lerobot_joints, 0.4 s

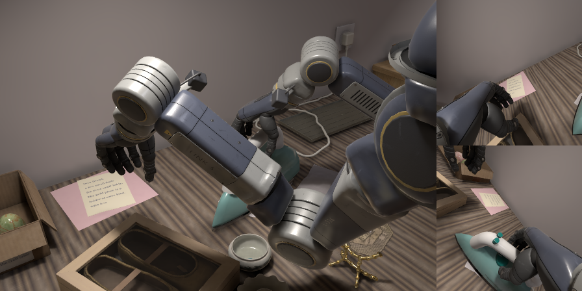R joints -3 36 -37 96 8 -90 24, 504 21 123, 0 0 -100, 95 32 0, 50, tips 15 18 125, 21 83 126, 3 82 125, -12 83 121, -27 82 109. L joints -12 39 37 101 -1 -99 -22, 540 268 168, 5 -14 -99, -100 -3 -4, 31, tips 15 -24 124, 21 -70 125, 4 -70 126, -12 -71 122, -27 -73 109. Torso joints 534. Camera -19 550 572, 67 -55 -51, -64 -77 -2
{"right_j1.pos": -2.6, "right_j2.pos": 36.0, "right_j3.pos": -36.9, "right_j4.pos": 95.6, "right_j5.pos": 7.6, "right_j6.pos": -89.8, "right_j7.pos": 24.3, "right_grip.pos": 52, "right_thumb_x.pos": 15.5, "right_thumb_y.pos": 17.6, "right_thumb_z.pos": 124.5, "right_index_x.pos": 21.0, "right_index_y.pos": 83.1, "right_index_z.pos": 125.5, "right_middle_x.pos": 3.4, "right_middle_y.pos": 81.7, "right_middle_z.pos": 125.3, "right_ring_x.pos": -12.3, "right_ring_y.pos": 82.6, "right_ring_z.pos": 121.2, "right_little_x.pos": -26.7, "right_little_y.pos": 82.3, "right_little_z.pos": 108.8, "left_j1.pos": -11.6, "left_j2.pos": 38.9, "left_j3.pos": 36.9, "left_j4.pos": 101.2, "left_j5.pos": -1.2, "left_j6.pos": -98.7, "left_j7.pos": -21.8, "left_grip.pos": 33, "left_thumb_x.pos": 14.7, "left_thumb_y.pos": -23.6, "left_thumb_z.pos": 124.4, "left_index_x.pos": 21.3, "left_index_y.pos": -70.0, "left_index_z.pos": 125.5, "left_middle_x.pos": 4.2, "left_middle_y.pos": -70.0, "left_middle_z.pos": 125.5, "left_ring_x.pos": -12.4, "left_ring_y.pos": -70.6, "left_ring_z.pos": 121.7, "left_little_x.pos": -27.5, "left_little_y.pos": -72.6, "left_little_z.pos": 109.4, "t1.pos": 533.9}

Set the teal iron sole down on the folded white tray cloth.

{"right_j1.pos": -2.6, "right_j2.pos": 36.0, "right_j3.pos": -36.9, "right_j4.pos": 95.6, "right_j5.pos": 7.5, "right_j6.pos": -89.9, "right_j7.pos": 24.3, "right_grip.pos": 52, "right_thumb_x.pos": 15.4, "right_thumb_y.pos": 14.5, "right_thumb_z.pos": 124.6, "right_index_x.pos": 21.0, "right_index_y.pos": 79.1, "right_index_z.pos": 125.5, "right_middle_x.pos": 4.5, "right_middle_y.pos": 79.3, "right_middle_z.pos": 125.4, "right_ring_x.pos": -12.3, "right_ring_y.pos": 79.6, "right_ring_z.pos": 121.2, "right_little_x.pos": -27.5, "right_little_y.pos": 81.7, "right_little_z.pos": 108.8, "left_j1.pos": -11.6, "left_j2.pos": 39.0, "left_j3.pos": 36.9, "left_j4.pos": 101.2, "left_j5.pos": -1.2, "left_j6.pos": -98.8, "left_j7.pos": -21.8, "left_grip.pos": 33, "left_thumb_x.pos": 14.7, "left_thumb_y.pos": -23.6, "left_thumb_z.pos": 124.3, "left_index_x.pos": 21.3, "left_index_y.pos": -70.1, "left_index_z.pos": 125.4, "left_middle_x.pos": 4.2, "left_middle_y.pos": -70.0, "left_middle_z.pos": 125.5, "left_ring_x.pos": -12.4, "left_ring_y.pos": -70.7, "left_ring_z.pos": 121.7, "left_little_x.pos": -27.5, "left_little_y.pos": -72.0, "left_little_z.pos": 109.4, "t1.pos": 533.9}
